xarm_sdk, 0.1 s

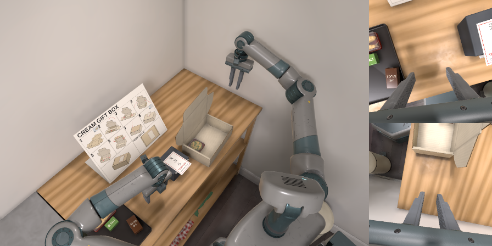R 675 -476 216, -2 6 -100, 95 32 0, 30. L 472 170 106, 14 1 -99, 10 -99 1, 77. Base. Camera 9 372 1182, 50 -39 -77, -61 -79 0
right.set_servo_cartesian([674.8, -475.9, 216.4, 179.8, -3.8, 108.5])
right.set_gripper_position(200)
left.set_servo_cartesian([471.6, 170.1, 106.0, 179.6, -8.1, 6.0])
left.set_gripper_position(514)
base.move(0.0, 0.0, 0.0)

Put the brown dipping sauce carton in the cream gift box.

right.set_servo_cartesian([674.7, -475.6, 216.5, 179.8, -3.8, 108.5])
left.set_servo_cartesian([459.9, 235.0, 93.3, 180.0, -8.4, 3.5])
base.move(0.1, 0.1, 0.0)
